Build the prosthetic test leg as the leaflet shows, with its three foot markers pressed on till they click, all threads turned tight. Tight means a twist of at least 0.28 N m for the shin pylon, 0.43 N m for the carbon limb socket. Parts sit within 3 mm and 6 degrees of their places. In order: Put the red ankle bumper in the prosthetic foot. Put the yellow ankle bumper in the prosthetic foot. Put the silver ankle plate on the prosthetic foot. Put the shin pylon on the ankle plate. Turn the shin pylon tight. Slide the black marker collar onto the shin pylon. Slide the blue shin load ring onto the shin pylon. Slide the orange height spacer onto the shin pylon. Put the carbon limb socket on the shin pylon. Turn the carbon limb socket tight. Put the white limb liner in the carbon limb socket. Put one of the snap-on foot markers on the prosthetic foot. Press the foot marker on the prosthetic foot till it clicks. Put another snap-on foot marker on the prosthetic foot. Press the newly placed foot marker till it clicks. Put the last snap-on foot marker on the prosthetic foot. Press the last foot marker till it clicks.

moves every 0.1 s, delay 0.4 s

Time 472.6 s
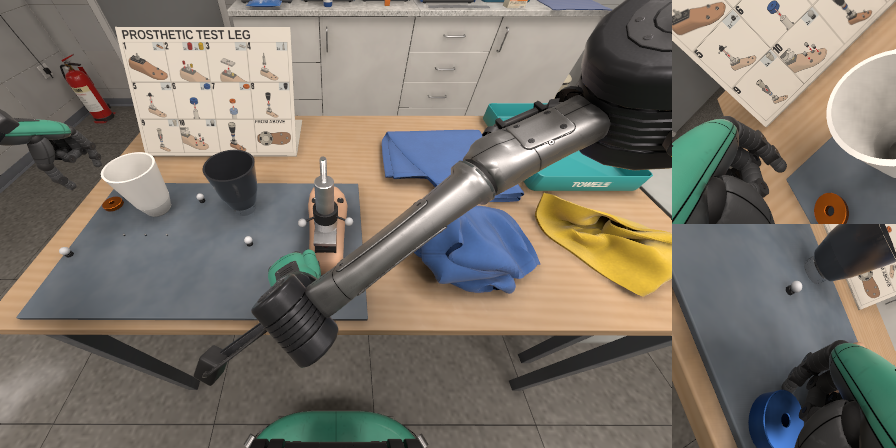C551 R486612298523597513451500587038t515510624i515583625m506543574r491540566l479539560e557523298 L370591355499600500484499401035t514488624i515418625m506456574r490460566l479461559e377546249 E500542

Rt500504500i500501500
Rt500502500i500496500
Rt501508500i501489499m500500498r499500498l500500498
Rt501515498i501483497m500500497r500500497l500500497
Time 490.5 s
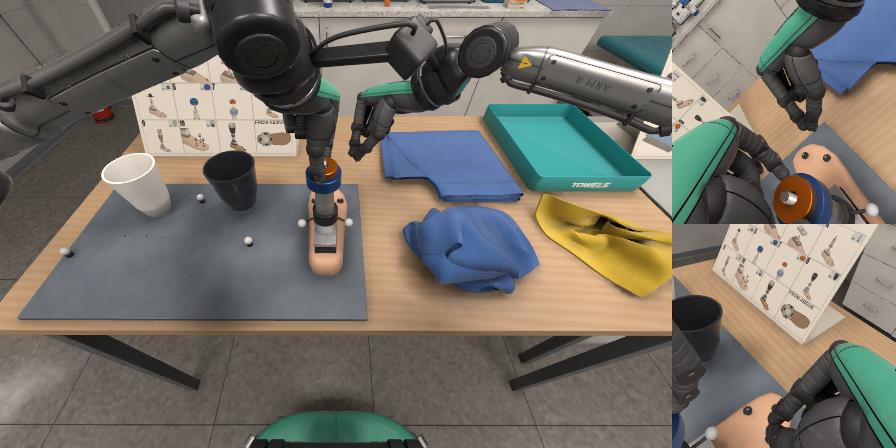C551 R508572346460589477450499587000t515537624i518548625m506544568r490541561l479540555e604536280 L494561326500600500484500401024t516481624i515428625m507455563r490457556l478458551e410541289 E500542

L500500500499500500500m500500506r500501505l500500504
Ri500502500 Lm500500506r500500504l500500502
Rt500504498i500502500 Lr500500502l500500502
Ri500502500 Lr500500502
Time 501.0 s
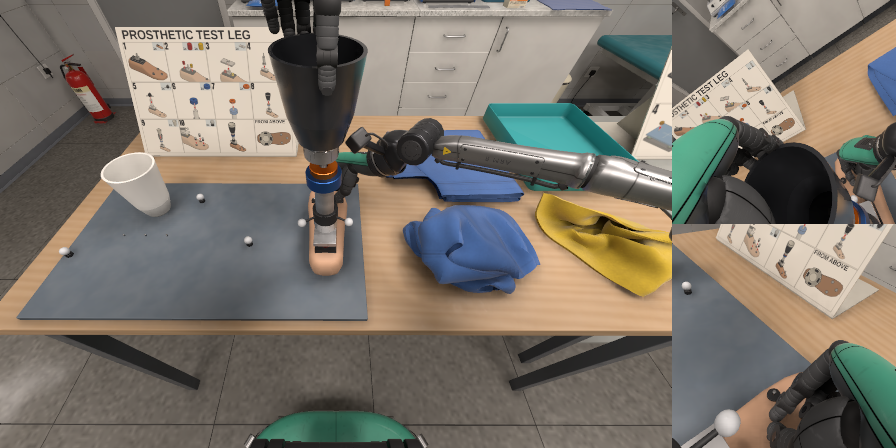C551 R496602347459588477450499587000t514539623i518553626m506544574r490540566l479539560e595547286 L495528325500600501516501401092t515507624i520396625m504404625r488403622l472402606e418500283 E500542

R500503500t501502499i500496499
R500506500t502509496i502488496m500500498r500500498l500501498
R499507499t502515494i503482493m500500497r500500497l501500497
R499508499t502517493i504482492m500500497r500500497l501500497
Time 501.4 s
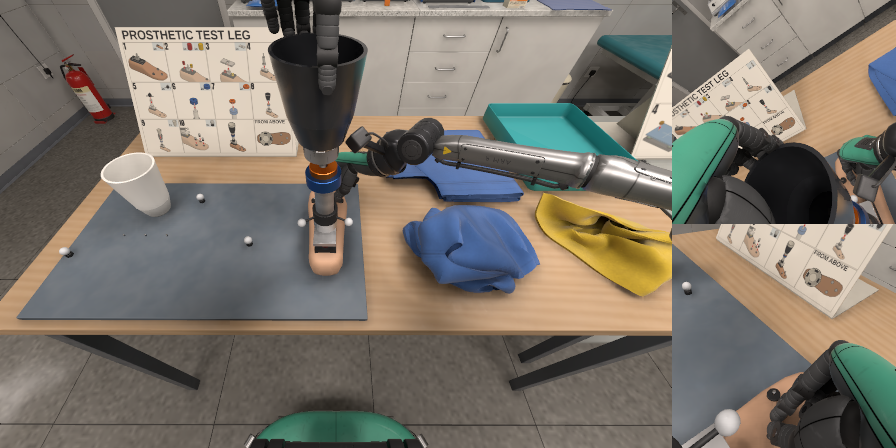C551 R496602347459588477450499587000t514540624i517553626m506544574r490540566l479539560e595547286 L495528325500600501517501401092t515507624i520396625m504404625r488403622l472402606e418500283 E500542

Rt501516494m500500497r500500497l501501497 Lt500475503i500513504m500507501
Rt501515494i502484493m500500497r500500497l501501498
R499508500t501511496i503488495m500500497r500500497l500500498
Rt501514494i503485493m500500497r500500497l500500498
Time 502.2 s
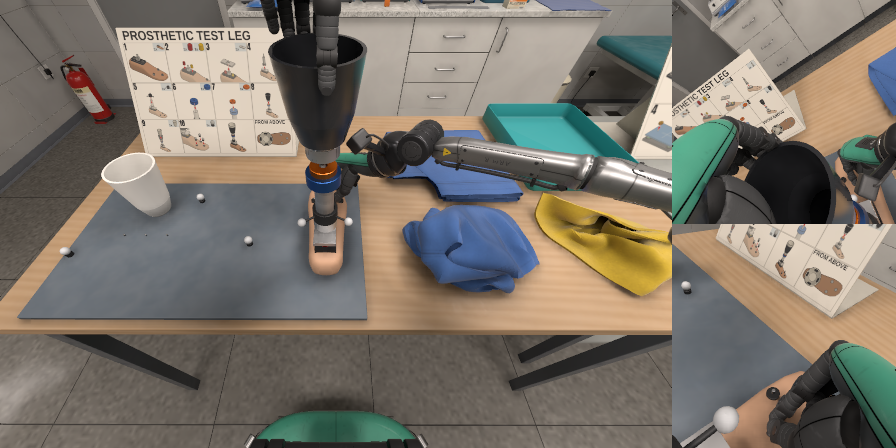C551 R496603347459588477450499587000t516541623i518551625m506544568r490540560l479540554e594548286 L495528325500600501517501401091t515505624i520396625m504402626r488403622l472402606e418500283 E500542

Rt500511495i500488494m500501498r500501499l500501499 L499505501
Ri494494497 L499505501
R500506500i495494497r500501499 L499505501
R501507500t503505499i496494497r499501499 L500499500
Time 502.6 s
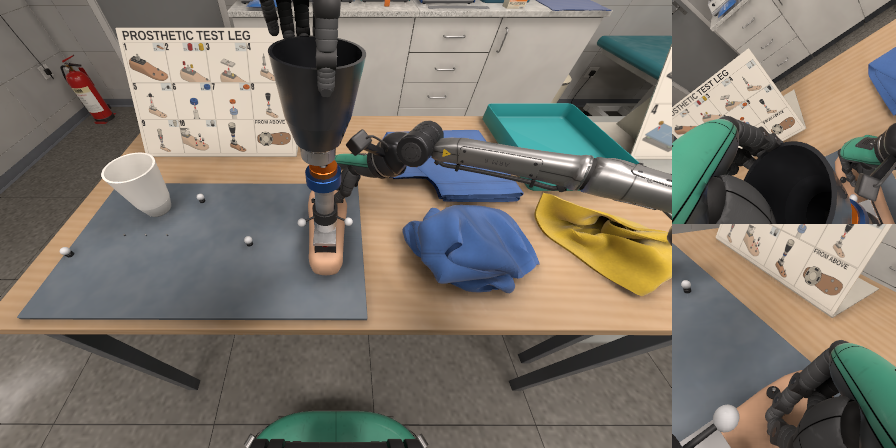C551 R496604347459588477450499587000t516543621i525548625m506544564r490541557l478541552e594548286 L495529325500600501517501401090t515504625i521396625m504401626r488403622l472402606e418500283 E500542

R502509500t504505499i498491496r499501499
Rt504506499
Rr500501500
hold
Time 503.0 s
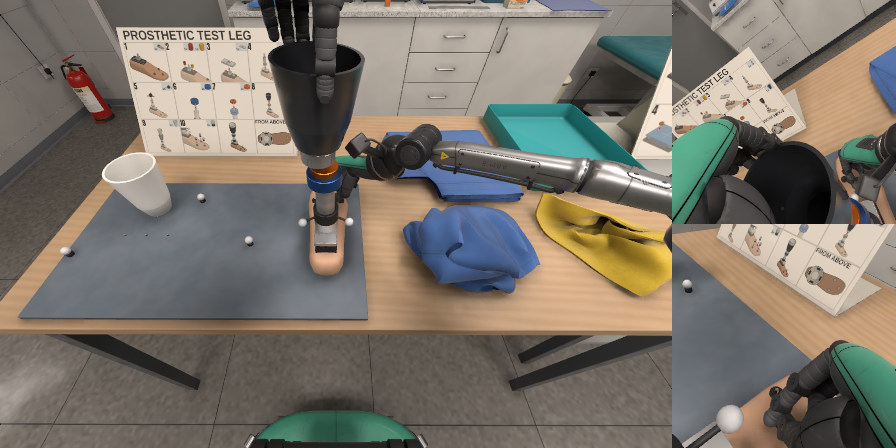C551 R495604347458588478450498587000t512549618i522546623m506545563r490542556l478542551e594548287 L495530325499600501517501401090t514504624i521396625m504401626r488403622l472402606e418500284 E500542

hold
Rt502499501i494498499m500501498r500501498l500501499 L500497501
R500510497t502492504i494504502m500501499r500501499 L500494501
R501511498m500499502r500499501l501499501
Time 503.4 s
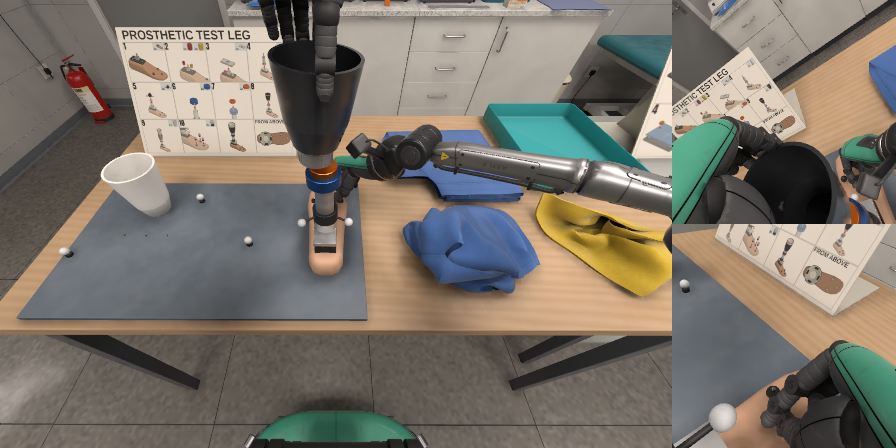C551 R495605347458588478450498587000t513551619i524544623m506545563r490543556l478542551e594549286 L495529325499600501517501401090t514504624i521396625m504401626r488403622l472402606e418500283 E500542

R503513499t504494503m500499504r500498503l501498503 L501498501
Rt505500500i500496498m500499504r500498504l501498503 Lt501479502i499514503m501511500
Rt506506498i501489495m500500502r500500502
Rt506507498i501488495m500500499r500501499l500501499 L500499502
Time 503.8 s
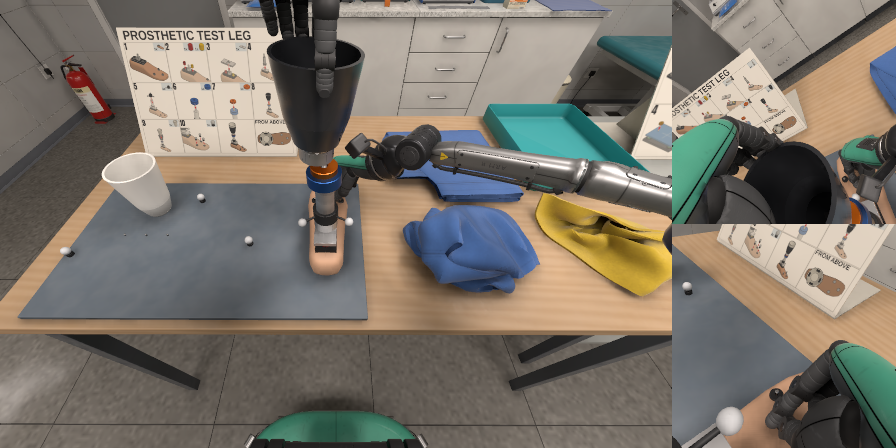C551 R495604347458588478450498587000t510549620i519545624m506546562r490544555l478543550e594549287 L495528325499600501517501401090t514504625i521396625m504401626r488403622l472402606e418500284 E500542

Rm500500498
Rt508506499i502492496r500501498 L501499502
Rt508505500 L502500503
Ri501493497
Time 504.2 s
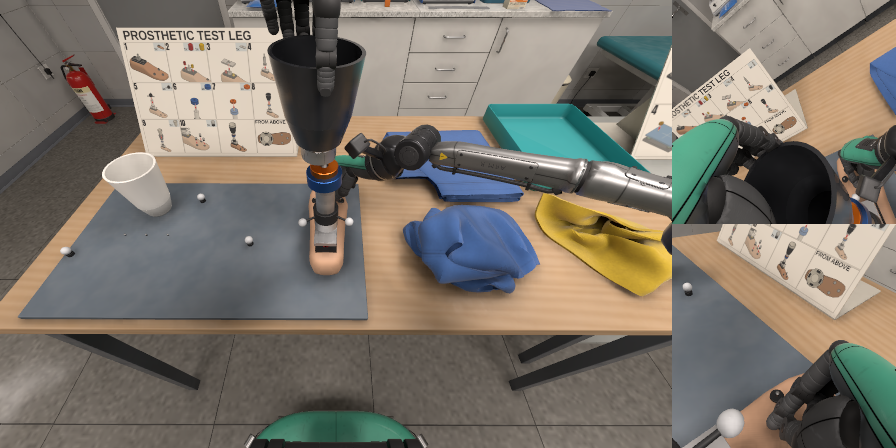C551 R494604347458588478450497587000t508549620i518544623m506544566r490542559l479540553e594549287 L495528325499600501517501401090t515505625i520397625m504401626r488403622l472402606e418500283 E500542

Rt507503501i501494498 L501500503
Rt506500502i500497499m500500501r500499501l501500501
Rt507496503i500501500m500500503r500499503l501499502
Rt506492504i499505502m500499505r500498505l501498504 L500501501500500499500
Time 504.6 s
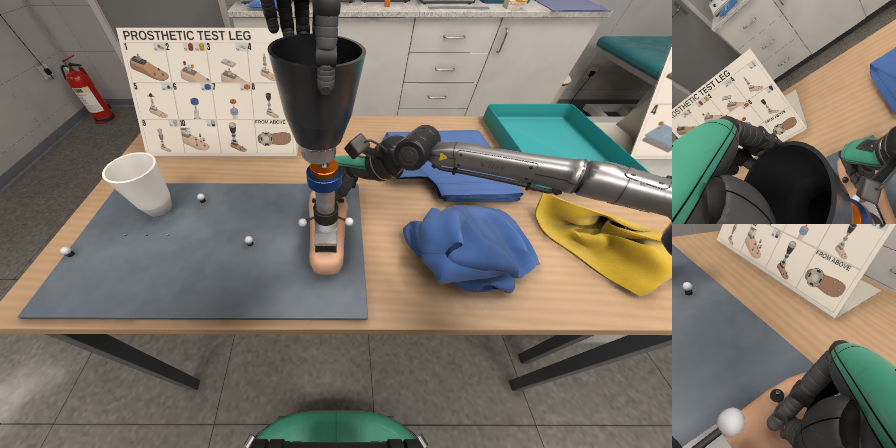C551 R495604347458588478450498587000t509550620i518544623m506544564r490543557l478542552e594549287 L495528326499600501517501401090t515505625i520398625m504401626r488403622l472402606e418500284 E500542

Rm500499506r500499505l500498505 L500502501501500497500
Rm500499506r500499505l500499504 L500504501502500497500
Rm500500505l500500503 L500505501
Rr500500502 L500505502
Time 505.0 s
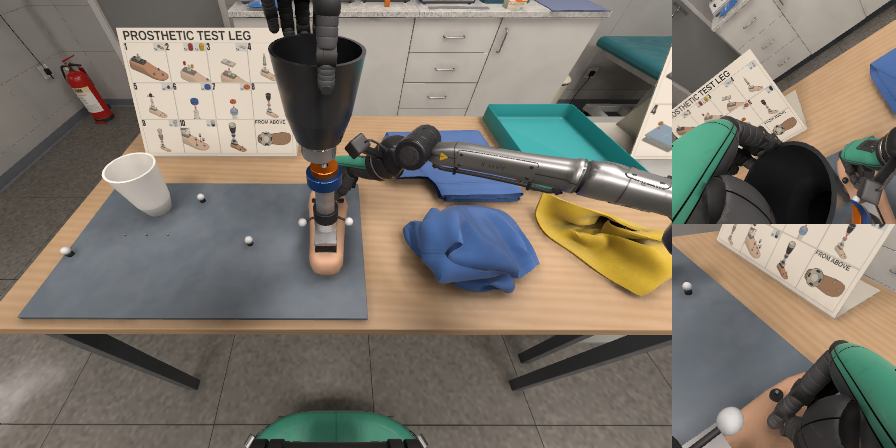C551 R495604347458588478450498587000t509551620i518547624m506545566r490542559l479541553e594549287 L495528326499600501517501401090t515505625i520398625m504401626r488403622l472402606e418500284 E500542

L501505502
Rr500500501l500500501 L501506502
Rm500500501 L500500502
hold
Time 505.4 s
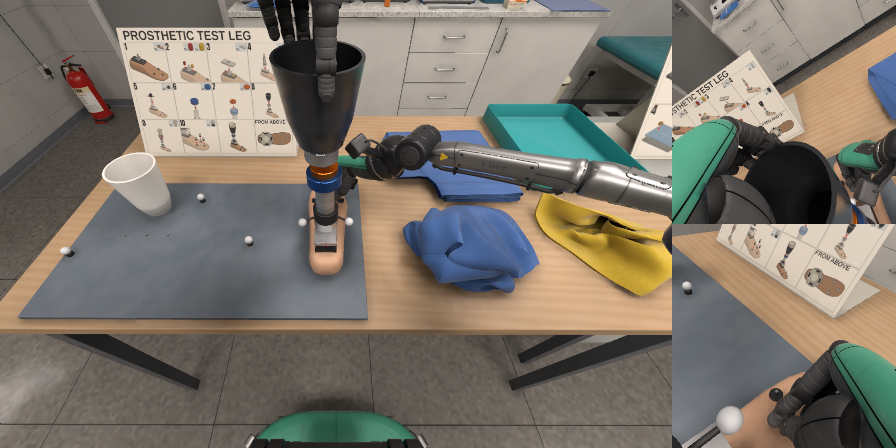C551 R495604348458588478450498587000t509551621i518548625m506544572r490540565l479539558e594549287 L495530326502600503517503401090t515505624i520398625m504401626r488403622l472402606e417501284 E500542

hold
hold
hold
hold
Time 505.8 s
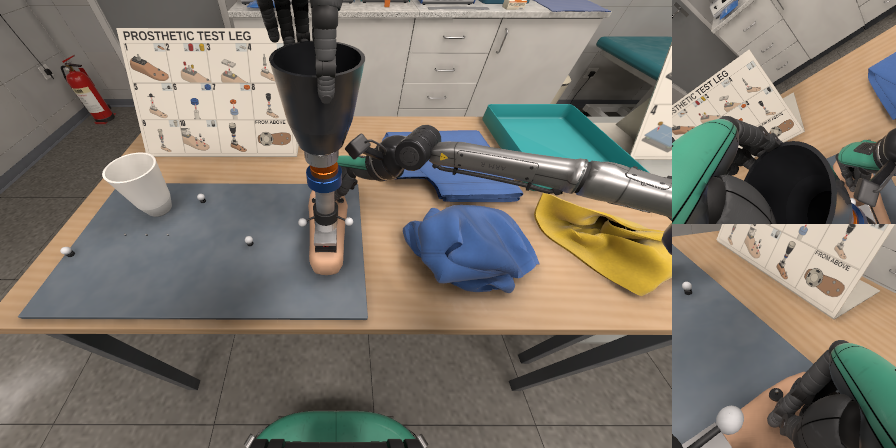C551 R495604348458588478450497587000t509551621i518548625m506544573r490541566l478539559e594549287 L495530326502600503517503401090t515504625i520398625m504401626r488403622l472402606e416501284 E500542

L501497502
L501493502
hold
L500498502
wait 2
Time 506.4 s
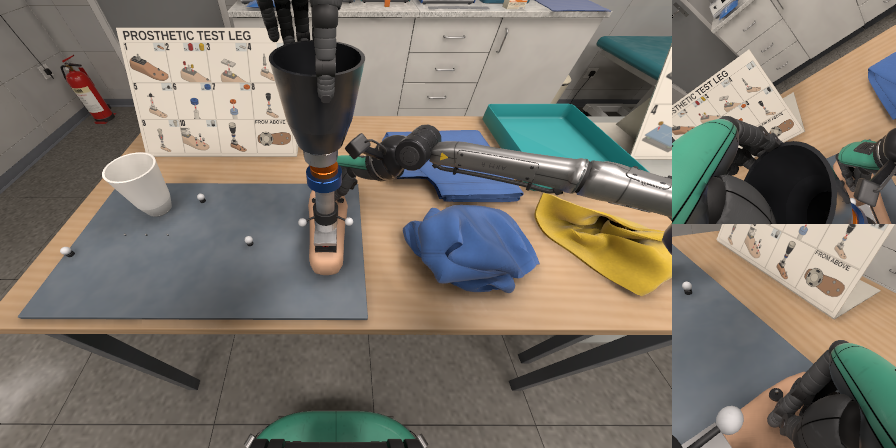C551 R495604347458588478450497587000t509551621i518548625m506544573r490541566l478539559e594549287 L495529326502600503517502401090t515504625i520398625m504401626r488403622l472402606e416501284 E500542

hold
hold
L500501502
hold
Lt500480502i500513503
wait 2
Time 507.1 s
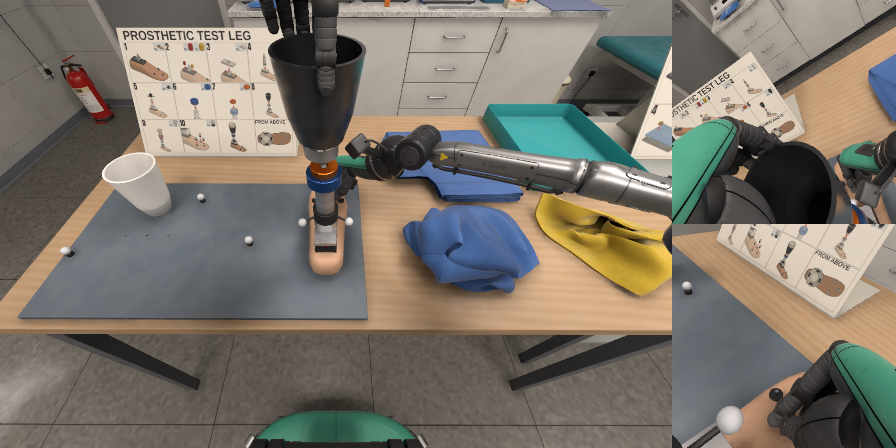C551 R495604347458588478450497587000t509551621i518548625m506544573r490541566l478539559e594549287 L495528326502600503517503401090t515504625i520398625m504401626r488403622l472402606e417501283 E500542

L501501502
L501503502500500499500
L501505501
L500505501
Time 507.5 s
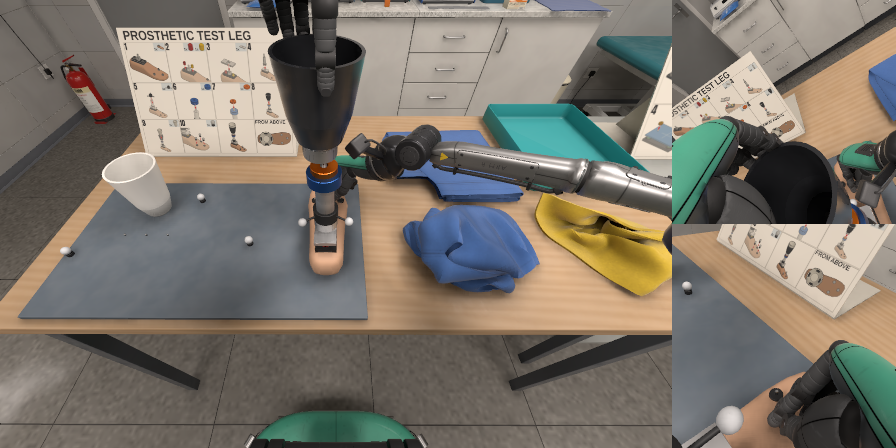C551 R495604347458588478450498587000t509551621i518548625m506544573r490541566l478539559e594549287 L495528326502600503517503401090t515505624i521397625m504402626r488403622l472402606e417501284 E500542

L501505502
L501505502
L500500502
hold
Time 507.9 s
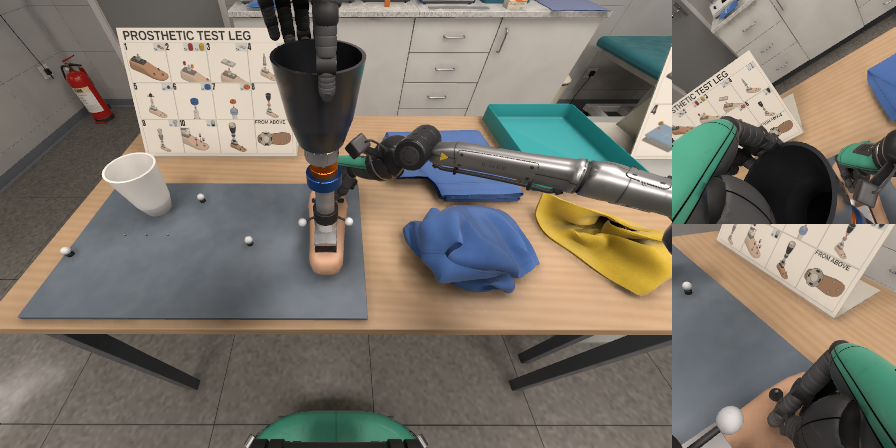C551 R495604347458588478450498587000t509551621i518548625m506544573r490541566l478539559e594549287 L495530326503600503517503401090t515505624i521397625m504402626r488403622l472402606e416502284 E500542

hold
hold
hold
hold
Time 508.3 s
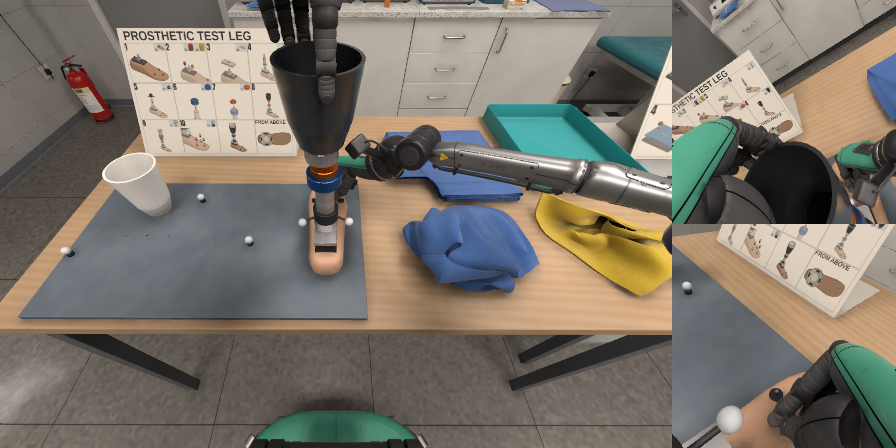C551 R495604348458588478450497587000t509551621i518548625m506544573r490541566l478539559e594549287 L495530326503600503517503401090t515505624i521397625m504402626r488403622l472402606e416502284 E500542

L501497502
L501494502
L501494502
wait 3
L500501501
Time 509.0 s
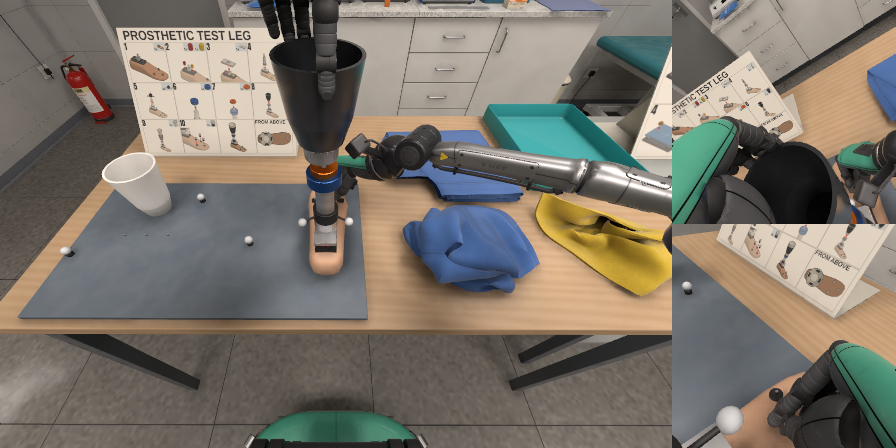C551 R495604347458588478450498587000t509551621i518548625m506544573r490541566l478539559e594549287 L495529326503600503517503401090t515505624i521397625m504402626r488403622l472402606e416501284 E500542

L500503501500500499500
L500505502
L500505502
L500505502
L500505502
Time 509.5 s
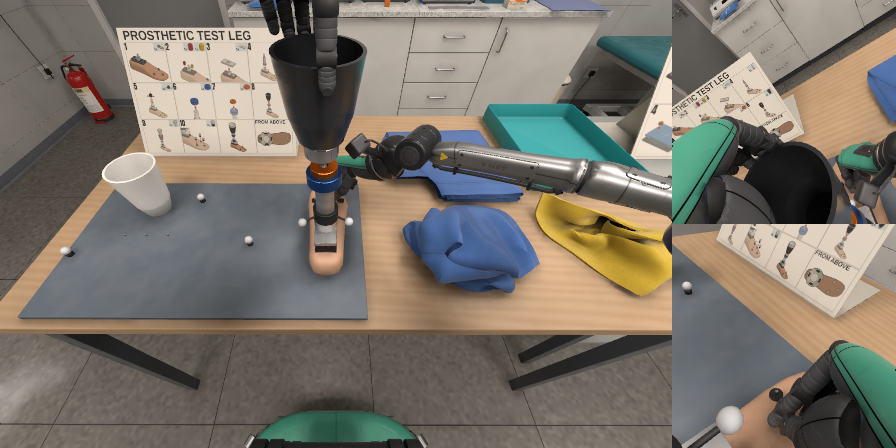C551 R495604347458588478450498587000t509551621i518548625m506544573r490541566l478539559e594549287 L495528325503600503517503401090t515505624i521397625m504402626r488403622l472402606e416501284 E500542

L500506502
L500506502
L500504502
L500500502
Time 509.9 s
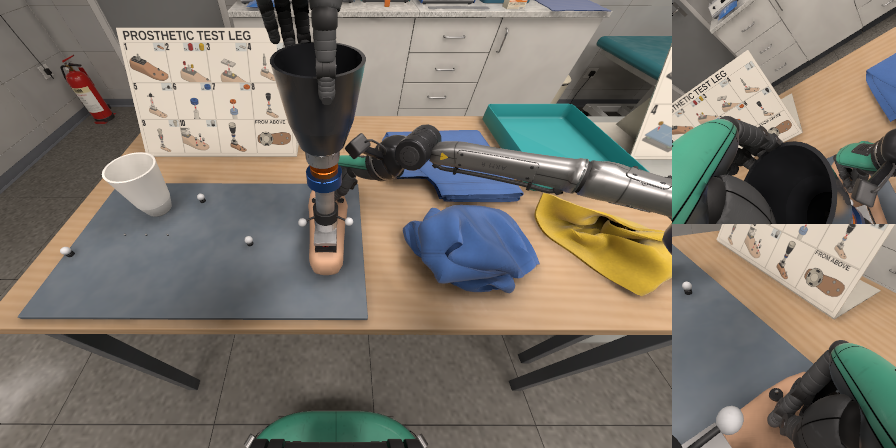C551 R495604347458588478450497587000t509551621i518548625m506544573r490541566l478539559e594549287 L495530326504600503517503401090t515505624i521398625m504402626r488403622l472402606e416502284 E500542

hold
Lt501480502i498513503
hold
hold
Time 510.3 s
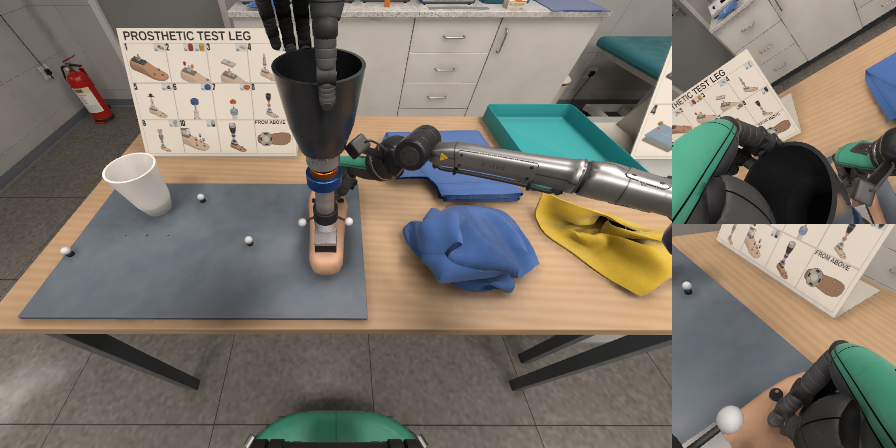C551 R495604348458588478450497587000t509551621i518548625m506544573r490541566l478539559e594549287 L495531326504600504517503401090t515505624i521398625m504402626r488403622l472402606e415503284 E500542

hold
L500501502500516500500
L500502502500533499500
L499502501500539499500
L499502501499540500500e477520494
L500502502499540500500
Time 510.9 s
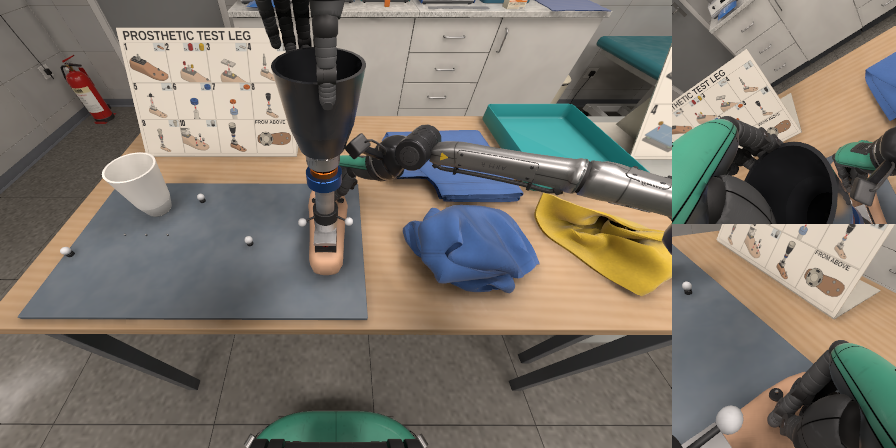C551 R495604347458588478450497587000t509551621i518548625m506544573r490541566l478539559e594549287 L495531325504600503514503401090t515505624i520397625m504402626r488403622l472402606e415503284 E500542

L500502502500540499500
L499502502500540499500
L499502502499540499500t498480502i501514503
L500502502499539499500
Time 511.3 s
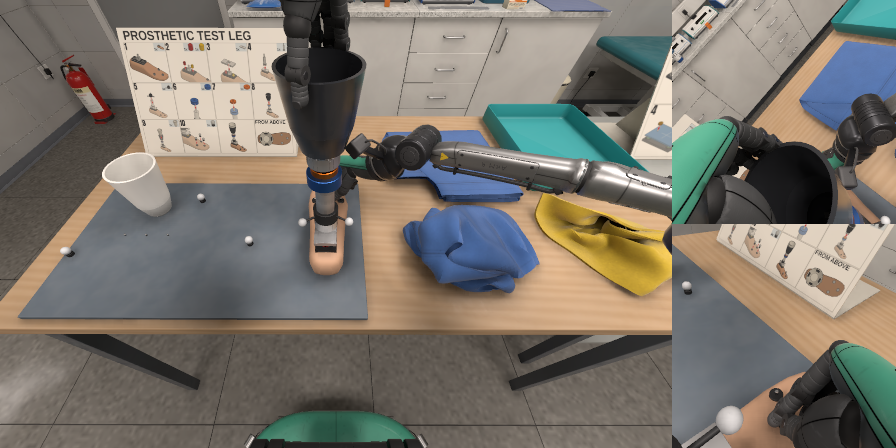C551 R495604348458588478450498587000t509551621i518548625m506544573r490541566l478539559e594549287 L495531325504600501458502409090t516505624i520397625m504402626r488403622l472402606e405511282 E500542

L500502502499539500500e511511510
L499502502500540500500
L499502502500540499500
L500502502499540499500
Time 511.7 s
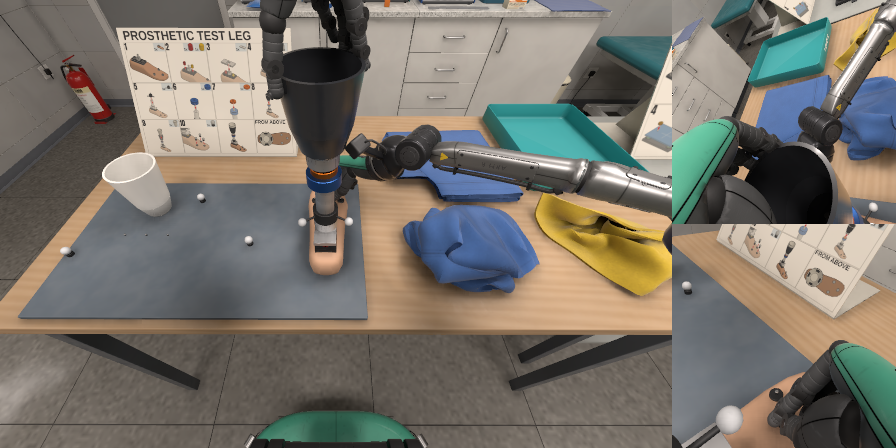C551 R495604348458588478450497587000t509551621i518548625m506544573r490541566l478539559e594549287 L495532325504600498415503448090t516505624i521398625m504402626r488403622l472402606e402520283 E500542

L500502502499537500500t498485502i500510503m501508500
L500502502499524500500t500495501i500503501m500503500
Lt501501500i499500500m500499500r500499500
Lt501501500i499500500m500499500r500498500l500499499
